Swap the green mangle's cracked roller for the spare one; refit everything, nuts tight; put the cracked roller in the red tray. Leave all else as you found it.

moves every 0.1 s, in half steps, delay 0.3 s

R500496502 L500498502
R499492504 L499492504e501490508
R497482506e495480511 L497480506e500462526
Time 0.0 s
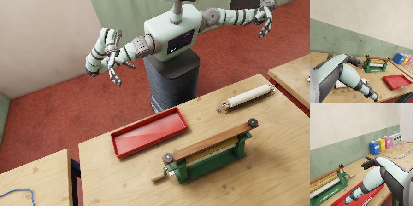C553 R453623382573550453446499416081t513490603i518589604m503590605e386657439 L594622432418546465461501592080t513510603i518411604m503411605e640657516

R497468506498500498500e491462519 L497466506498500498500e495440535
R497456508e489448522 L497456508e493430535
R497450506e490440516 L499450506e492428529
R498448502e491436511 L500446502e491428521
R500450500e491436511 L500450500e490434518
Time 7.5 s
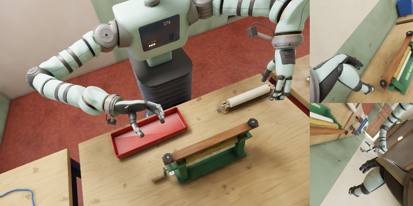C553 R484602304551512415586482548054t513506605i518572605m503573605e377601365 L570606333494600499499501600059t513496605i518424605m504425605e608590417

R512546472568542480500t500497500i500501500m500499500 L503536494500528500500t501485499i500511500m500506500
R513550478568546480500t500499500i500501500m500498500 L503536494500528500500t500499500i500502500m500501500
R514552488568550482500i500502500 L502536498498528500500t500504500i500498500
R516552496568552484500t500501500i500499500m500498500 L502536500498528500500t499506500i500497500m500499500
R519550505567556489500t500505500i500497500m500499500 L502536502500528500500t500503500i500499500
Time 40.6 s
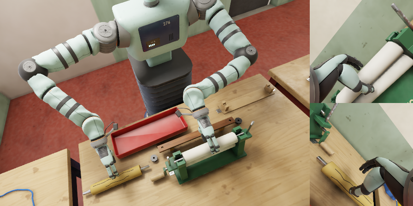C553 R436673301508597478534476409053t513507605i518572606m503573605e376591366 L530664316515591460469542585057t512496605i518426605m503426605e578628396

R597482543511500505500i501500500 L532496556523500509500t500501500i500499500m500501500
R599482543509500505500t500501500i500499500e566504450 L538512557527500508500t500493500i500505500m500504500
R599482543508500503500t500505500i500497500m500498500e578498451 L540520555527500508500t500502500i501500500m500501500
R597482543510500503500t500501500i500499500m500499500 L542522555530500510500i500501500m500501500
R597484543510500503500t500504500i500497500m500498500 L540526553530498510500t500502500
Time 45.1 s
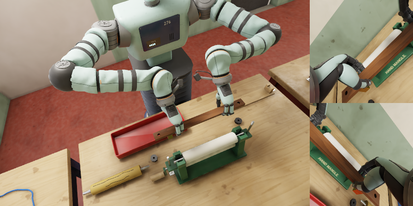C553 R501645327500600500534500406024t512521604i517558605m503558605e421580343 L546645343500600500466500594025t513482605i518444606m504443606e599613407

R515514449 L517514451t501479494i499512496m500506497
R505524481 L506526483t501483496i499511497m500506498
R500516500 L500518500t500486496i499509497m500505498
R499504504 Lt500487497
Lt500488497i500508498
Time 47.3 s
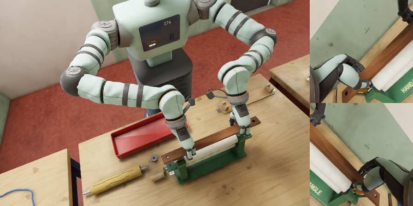C553 R508647306500600500534500406024t512521604i517558605m503559605e428586341 L553647322500600500466500594025t513482605i517444606m503444605e592615401

R498522502t500499500i500501500m500501500 L498522502t500501500i499500500m500499500
R498510502t500499500m500501500 L498510502t500501500i499499500m500499500
R499502504t500499500i500502500m500502500 L499500504t500501500i500498500m500498500
Rt500498500i500502500m500503500 Lt500502500i500497500m500497500
Rt500493500i500506500m500506500 Lt500505500i500493500m500494500
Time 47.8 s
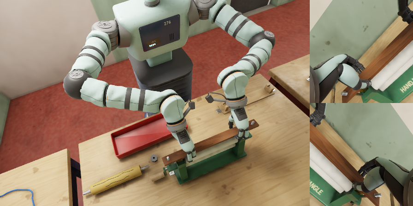C553 R508653306500600500534500406027t513520604i517559605m503559605e428589341 L553653322500600500466500594027t513483605i518443606m503443605e592618402

Rt500492500i500508500m500507500 Lt500507500i500490500m500491500
Ri500506500m500504500 Lt500504500
Ri500502500
Li500499500
R498492502i500501500m501501500 L500492502
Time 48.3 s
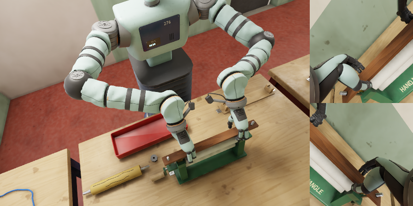C553 R508654306500600500534500406039t512514604i517565605m503566605e428590341 L553654322500600500466500594039t513488605i517436606m503436605e592619402

R498470502 L500470502
R497450505500498500500 L501448506500498500500i500499500m501499500
R476446519500492500500m500501500 L506444531500494500500
R453454537500484500500e439464515 L515456561500490500500
R435476552500476500500e422482519 L522478582500486500500
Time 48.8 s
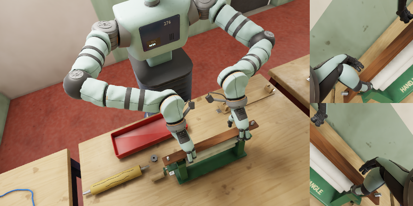C553 R508651306500600500534500406045t512511604i517568605m504568605e428589341 L553651322500600500466500594045t513490605i517432606m503432605e592617402

R425502555500472500500e411500525 L529502591500484500500
R421530543500468502500 L536528584502482500500
R425548527500464502500 L542546571502480500500
R431566510502464500500 L544566556502480500500
R439574496502466500500 L546576542502480500500
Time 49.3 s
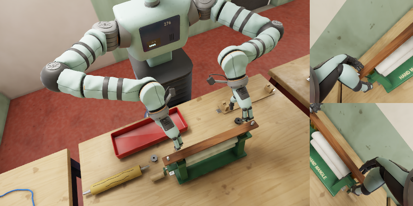C553 R495644315500600499549499413045t512511604i517568605m504568605e410583345 L557644338500600499457501590046t513490605i518431606m504431605e602613410

R446580491500466500500 L547580534502480500500
R452582491500468500500 L545582530500482500500
R465586493500478502500 L532586524500486500500
R477586495500488500500 L520588515
R488574500 L509576509
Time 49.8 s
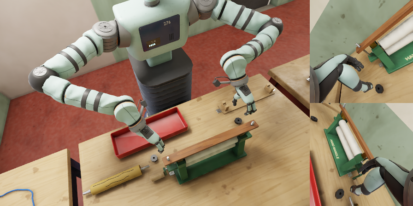C553 R477662317500600500575499434045t512511604i517568605m504569605e393591352 L569662352500600500441500581046t513490605i518431606m504431605e609620425

R496554503 L503556504
R500528502 L500528502
L498506502
hold
hold
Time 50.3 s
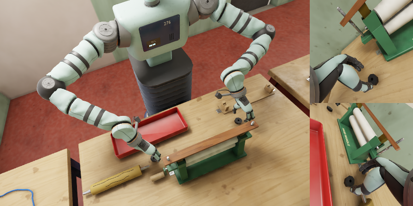C553 R471683315500600500582500443045t512511604i517568605m504569605e392603352 L574683356500600500436500577046t513490605i518431606m504431605e608630431

L500496502
hold
R500506502t500503500i500498500 L500506502500498500500t500499500
R502524502t501508500i500495500m500498500 L500524502t500493499i500503499m500502499
R502538502t500505500m500495500 L502536502t500498500i500501500m500502500
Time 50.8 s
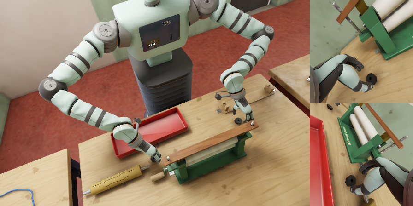C553 R471684315500600500582500443045t512511604i517568605m504569605e392604352 L574685356500600500436500577046t513490605i518431606m504431605e607631431

R502540502500500502500t500504500i500491500m500490500 L505538503t500494500i500506500m500507500
R502528502t500504500i500496500m500490500 L503528504i500510500m500511500e496508499
Ri500496500m500495500 L500512502i500505500m500505500
R500500502t500504500i500496500m500497500 Lt500496500i500506500m500505500
Rt500505499m500499500 Lt499500500i500502500m499500500
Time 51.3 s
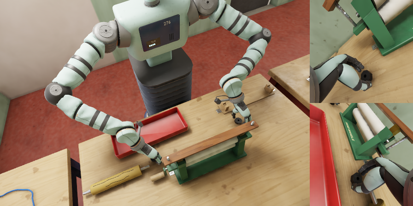C553 R472693315500600500582501443032t513516604i517561605m504561605e394609351 L575693356500600501435499576036t513485605i517435606m504436605e606634432

Rt501512497i500493498m500497498 Lt500495499i500506499m500502500
R500496502t501512497 L500494502t501490498i500507498m500503499
R500490502t501513497i500492498m500494499e505488495 L500490502t501488497i500508498
R500476502498496500500 L498474502500498500500t501487497m500503499
R500456502498492500500 L498452502500496500500t501486497i500510498m500505499
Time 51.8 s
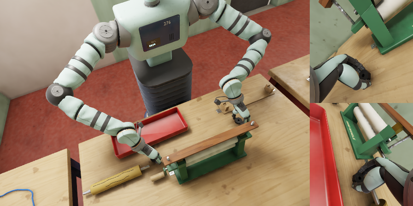C553 R472694315500600500582500443027t513519604i517558605m504558605e395610351 L575694356500600500435500576028t513482605i518442606m503441605e606634432

R499432504500490500500 L500428502500494500500
R499410504502486500500 L500406502500492500500t501486497
R500398502502484500500t501514497i499491498m500494498 L500396502500490500500t501484496i499511497m500506498
R502396502500482500500t501516496i499490498m500493498 L500394502500490500500t502482495i499512496e511446476
R503396504500482500500t501518495i500489497m500493497 L498392500500490500500t502481495m500507498e508438473
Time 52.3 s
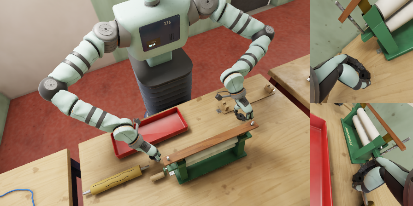C553 R472682315500600500585500448026t513519604i518558605m503558605e394602351 L575681356500600500433500574026t513481604i518443606m503442605e607631431

R501396504500482500500 L498390500500490498500
R506398497500480502500 L496396488500486500500
R518402487502474502500 L493406467500482500500
R536420471502462500500t500515496i499491498m501494498 L487426439502478500500
R556448452502448500500t500513497i499493498m501495499 L482454416502472500500
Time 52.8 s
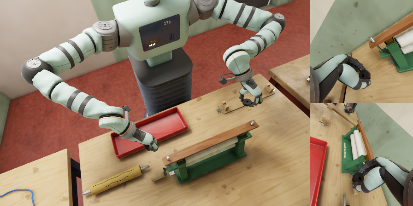C553 R472654315500600499593500463025t513520604i518557605m503557605e391584355 L575653355500600499426501567025t513481604i518444605m503443605e610616426

R567472442502444500500t501515496i499491498m501494498 L481478408500470500500
R565490446500448500500t501517495i499490497m500493498 L484492413498474500500
R548504465498462498500t501518495i499489497 L487504439498482500500
R524518486498482498500 L492520473498492498500
R508518501e517530494 L495520495e487530492
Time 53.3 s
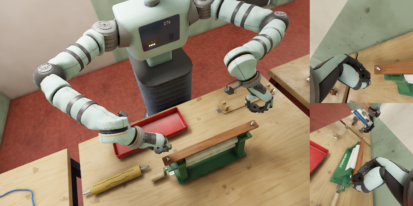C553 R485639304499600501600501505026t513519604i518558605m504558605e404585347 L571639335500600501412499547025t513481604i518444605m503443605e600603406

Rt501515497i500491498m501494498 L499510504
Rt501512497i500493498m501495498
L500498502
hold
hold
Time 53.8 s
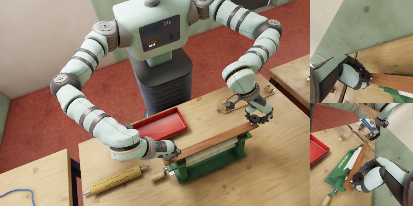C553 R490643300500600500598500518026t513519604i517558605m504558605e415593343 L570643329500600500409500542025t513481604i518444605m503443605e592606399

R499500504 L500500502
R499504506500502500500 L500504502
R503504504 L502504502
R504504501 L504504501
R502506502 L503506504
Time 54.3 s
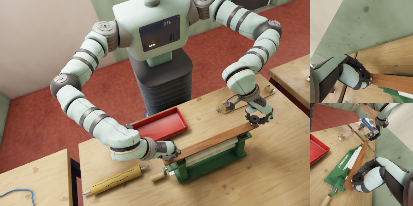C553 R490644300500600500598500518026t513519604i518558605m504558605e414593343 L570644328500600500409500542025t513481604i518444605m503443605e592606399

R500506502 L501506504
hold
hold
R499496504
hold
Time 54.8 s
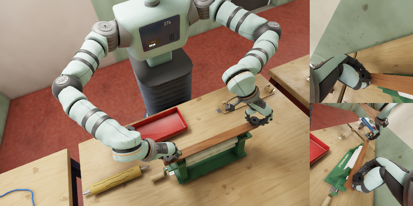C553 R491646300500600500599500517026t513519604i518558605m504558605e415594342 L570646328500600500409500542025t513481604i518444605m503443605e592607399

hold
hold
hold
R501496504
hold
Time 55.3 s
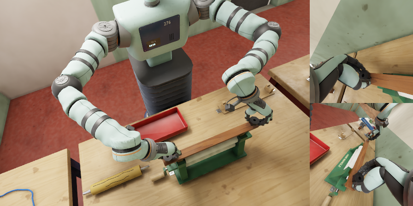C553 R491646300500600500599500517026t513519604i518558605m504558605e415594342 L570646328500600500409500542025t513481604i518444605m503443605e592607399

hold
R501508504t501516496i500491498m500494498 L500508502
R501516504t502523493i499486496m500491497 L500518502
R500512502500506500500t502524493 L498512502498506502500
R500502502500518500500i499486496m500490497 L498500502498518500500
R500500502500550502500t503526491i500485495 L499500504500550500500
R502500502500584502500t503527491 L498500502500582500500
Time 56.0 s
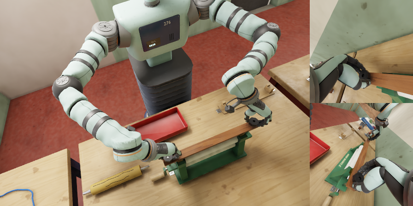C553 R491648300500600500599500517025t513520604i518557605m504557605e415595342 L570648328500600500409500542025t513481604i518444605m503443605e592609400

R500500502500594500500t503526491i499485495e486432512 L499498504500594500500
R500500502500590498500t502523493i498487496 L499498504500594500500
R501500504500588500500t502519494i499489497m501492497 L499500504500592500500
R501500504500590500500t502516496i499491498m501493498 L499500504498590500500
R500500502498576500500t503513497i499493498m501494498 L499498504498574502500
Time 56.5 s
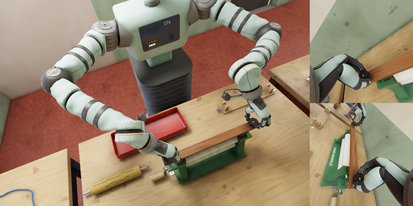C553 R491648300499600500593501463024t512520604i518556605m503557605e410586345 L570649328500600500444500583024t514480604i518443605m503443605e600614409

R498498502498544500500t504512497m500494498 L500498502500542502500
R500498502t502507499i500496499m500497499 L502498500500516500500t500490498i499506499m501504499
R506498501500500500500t500501500i500499500m500499500 L510498497500500500500t500499500i500501500m500501500
R516498498500492500500t499499500i500501500m500502500 L517498490500492500500t499501500i500499500m500499500
R527498494500486500500t500498500i500502500m500503500 L524498481500486500500t498500500i500498500m500498500
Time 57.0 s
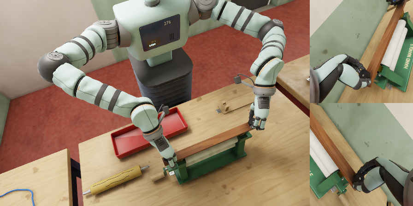C553 R491648300500600500549500413025t512520604i517557605m504558605e416575345 L570649329500600500509500600024t515480604i518443605m503443605e605617417

R535498487500482500500t500501499m500502500 L526498470500480500500t497497499i500499500
R535498475500478500500t501502499i500502500m500502500 L519498461500478500500t498495499i500499500m500498500
R524498468500476500500t501501499i500505500m500504500 L502500459498476500500t499496499i500495500m500493500
R505498467498478500500t499502500 L483498468498476500500t501496499i500494500m500494500
R486498474498478498500t499502500 L471496482500476500500
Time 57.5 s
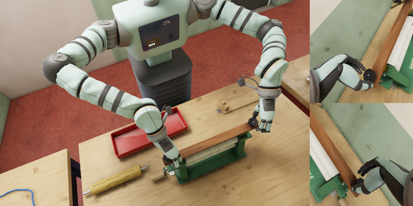C553 R496648299500600500556500417035t511512605i518559605m503561605e420576344 L574648325500600500501500600036t515490605i518442605m503442605e604616415

R469498484500476498500t497502500i500502500 L464494499500476500500i499498500
R463498497500476500500t496500500 L466494515498474498500t506500501
R463498511500476500500t495496500 L472496528498474498500t506505502
R467500527500476500500t495492501 L485498536500476500500t505510502
R482500541500476500500t498488501 L504498542500476500500t502514502
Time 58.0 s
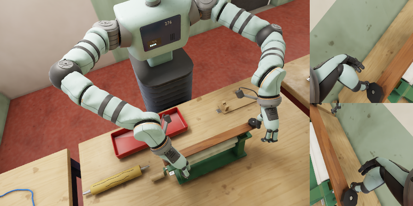C553 R499648291500600500572501431033t516519604i518564605m503565605e420581343 L572649318499600500480500598032t509480603i518436605m503436605e599615408

R498498545500476500500t501488501 L521498537500476500500t498514501
R518496542500476500500t505491501 L536498527500476500500t496511501
R531498532500476500500t507495501e513510494 L542500512500476500500t493507500
R537498517500476500500t506500501e525512490 L542500496500476500500t492502500
R535498503500478500500t504503501 L532498483500476500500t493497500
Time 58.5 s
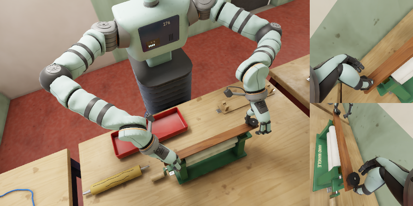C553 R492649297500600500586500449039t506513604i518565605m503565605e412584344 L570649325500600499459501591038t519486605i517436605m503436605e601615410

R529500490500478500500t502505500 L516498473500476500500t496495500
R517498479500476498500t500508500 L502498471500478500500t499492500
R502498473500476498500t497509500 L486498476500478500500t503491500
R488500473500478500500t494507499 L473496484500476500500t507491500
R473502480500478500500t492503499 L465496495500476500500t510495500
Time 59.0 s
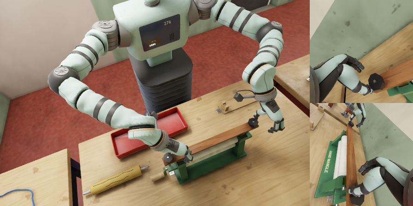C553 R501649301499600500595501469046t517506605i518565605m503565605e417588342 L579649324500600500439500579047t508496604i517436605m503436605e600614409

R462500491500476500500t492499500 L461498510500476498500t511501501
R457500508500476500500t493495500 L463498525500476498500t510507502
R461500524500476500500t496491501 L477498538500476500500t507513502
R473498538500476500500t501489501 L494498545500478500500t501516502
R490496546500478500500t505490502 L512498545500478500500t496515501
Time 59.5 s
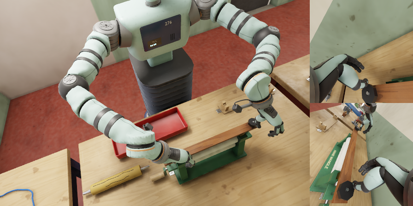C553 R500649295500600501600500491029t513523603i518565605m503565605e420594341 L575649321500600500423500564026t511475602i517436605m503436605e593613402

R509496547500478500500t508494501 L529498536500476500500t494511501
R523496537500478500500t510499501 L537498521500476500500t493505500
R533498522500476502500t509504500 L539500503500478500500t492499500
R537498507500476502500t505508500 L537500487500476500500t492493500
R540498494500478500500t501509500 L533500475500476500500t495489500
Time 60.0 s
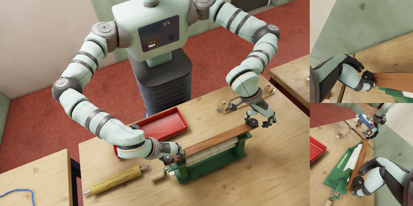C553 R494649303500600500599500513045t507507604i518565605m503565605e414596342 L574649329500600500411500546045t521494604i517436605m503436605e595612403

R533500489500482500500t498509500 L524500472500482500500t502487500
Rt495507500 L510500484500490500500t507488501
R500498500t496502500 Lt507492501
Lt504498500
R497494506t499498500 L495492507t502501500
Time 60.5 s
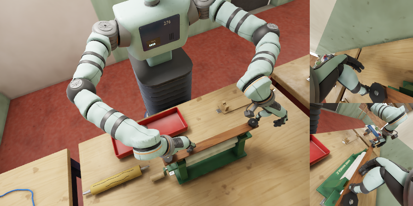C553 R503649305500600500594500533039t517513605i518565605m503565605e426599341 L583649327499600500404499527042t506490604i517436605m503436605e593611401

hold
hold
R494498489500498500500 L489498493500498500500
R485498478500496500500 L474498489
R476498475500496500500t499499500e516522500 L464498491500496500500
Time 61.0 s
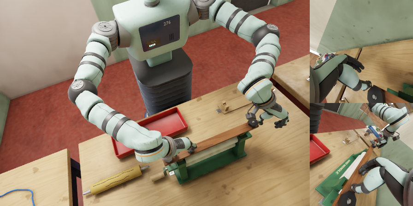C553 R503649305500600500594500534038t513514605i518565605m503565605e426599340 L583649326500600500403500525037t513485604i517436605m503436605e592610400

R468500476500496500500e510526501 L459498496500496500500t501504501
R460500489500496500500t499493500e494516501 L459498512500496500500t500509501
R454500506500496500500t500491501 L463498527500496500500t498512501
R461498526500494500500t503490501 L477498540500496500500t494515501e513486508
R476496542t507492501 L497498547500496500500t491513501e524478515
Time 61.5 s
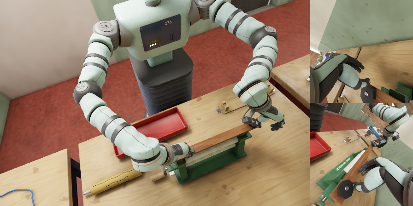C553 R501649299500600500593500537032t512520604i518565605m503565605e429602340 L578649323500600500403500523029t514478604i517436605m503436605e588610396

R500494546498496500500t509496501 L522496541500494500500t489508500
R522494539500494500500t508501500 L540496527500494500500t490502499
R535496519t504503500 L547500505t495498499
R538500501500496500500t501505500 L544502484502496500500t499495500
R534500483500494500500t498505500 L527500462502494500500t503494500
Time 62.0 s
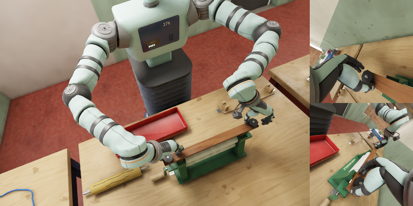C553 R493650304500600500591500541044t512508605i518565605m503565605e419603342 L574649331500600499402500518045t513493605i517436605m503436605e592605399

R526498468500494500500t494506500 L505498451500494500500t505494500
R508498454500494500500t491503500 L473496455498496500500t505496500
R485500450t491499500e559514502 L449496471498496498500
R460500471498496500500e516520502 L440496502498494498500
R441498496498494500500t499498500 L442494530
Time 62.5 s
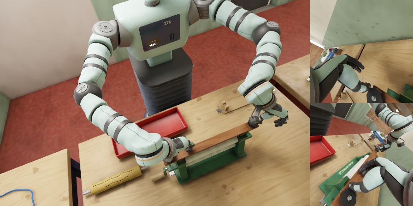C553 R502649304500600500589500545036t519516604i518565605m503565605e430604341 L583650325499600500401499513039t510487604i517436605m503435605e590607397

R448494517t501498500 L464492543500496500500t500501500e508480503
R468494531500498500500t502499500 L488494542e517466508
R487496522500498500500 L500498528e513474506
hold
hold
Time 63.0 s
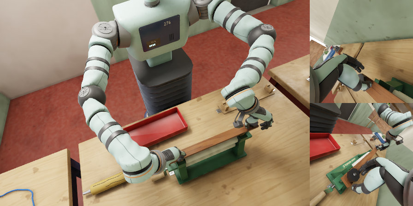C553 R493650297500600500587500549037t511515604i518565605m503565605e429607341 L570650326500600500400500509037t513486604i517436605m503435605e585604393

R500498502t500503500i500498500m500497500 Lt500498500i500503500m500503500
Rt500505500i500496500m500495500 Lt500495500i500505500m500505500
Ri500496500m500495500 Li500505500m500505500e495494497
Rt500504500i500496500m500495500 L499496504t500496500i500505500m500505500
Rt500499500i500496500 Lt500496500i501500500
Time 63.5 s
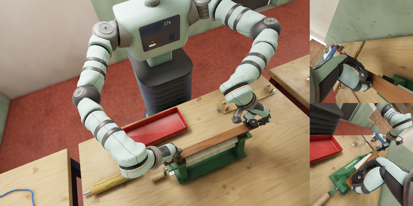C553 R491650300500600500587500550037t513515604i518564605m503564605e425607341 L571650329500600500400500509037t513486604i517436605m503436605e587600394

Rt501509498i500495499m500497499 Lt500494499i500505499m500502499
Rt503530489i499483494m500491496 Lt502476493i499517495m501507497
Rt506544476i499472488m500485493 Lt504463483i499526490m501513495
Rt506544475i499472487m501485493 Lt504461481i499527488m501514494
Rt505542477i499472488m501484494 Lt504463482m500515494
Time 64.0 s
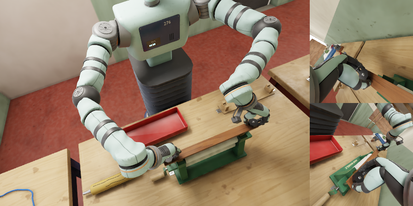C553 R491650300500600500587500550028t513518604i518560605m503558605e425607341 L570650329500600500400500509028t513482604i518440605m503442605e587599394

R503496504500502500500t504539480i499474489m501485494 Lt504466484i497525490m500514495
R503496504500512500500t503534485i498478492m501487496 L501496504500512500500t504467485i498524491e507500505
R503496504500528500500t502528489i500482495m501490497 L501496506500530500500t502473490i500520494m501510497
R500496502498562500500t499522493i503486497m501493498 L499498506500562500500t499480494i503516496m501507498
R500496502498594500500t498517495i502489498m501495498 L501498504500592500500t496485496i503513497m502505499
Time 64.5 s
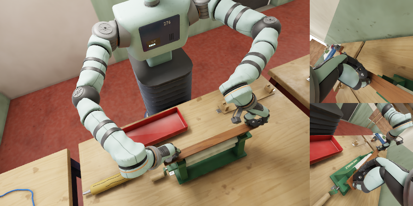C553 R491650300500600500587500549024t513521604i517558604m503558605e425607341 L570650329500600500400500509024t514479604i517442605m503443605e587599394

R501496504500608500500t497513497i500492499m501496499 L501498504498606502500t495489497i501510498m501504499
R500498502500610498500t499510498i499495499m500496499 L501498504498612500500t495492498i500508498m501503499
R500498502498610498500t500509498i499496499m500496499 L501498504500612500500t496494499i500507499
R498496502498608500500t501510498 L501498504500610500500t497491498i500508498
R498498502500610500500t503514497i499492498m500494498 L503498504498612500500t499485496i500512497m501507498
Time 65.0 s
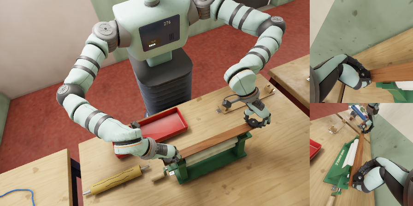C553 R491650300499600500599501486026t512520604i519559605m504558605e409604344 L570650329499600500426499567025t514480604i517441606m503442605e598606405

R498498502500612500500t506520494i499487496m500490496 L503498504498610500500t500480494i499515495m501508497e511522523
R500496502498610500500t508522493i499485495m500490496 L502498502498610500500t500479493i499515495m500509497
R500496502498610500500t510521494 L502498502500610502500t500478493i499515495
R500496502498612502500t513520494i498487496e600474482 L500498502500612502500t498476492i499517495
R498494502500604502500t516519494 L498496502498604502500t495476491i499518494
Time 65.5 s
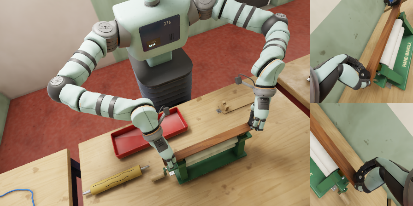C553 R491650300500600501538501407024t506522603i519559605m503559605e411596344 L570650329501600501521499598025t513480604i518442605m504442605e607612418

R499494504498566502500t521517496i497489497m501491497 L497496505498566502500t491477492
R505492505498524502500t520513498i498491498m501497500 Lt489478492
R507492505500506502500t512508499i498495499m500499500 L497496506500506500500t489479493i501517495m502504498
Rt512505500i499496499m500500501 L497496506t488482494i502514496m502503499
Rt512501501i499498499m500501500 L497496506500506500500t488486495i502512497m502502499
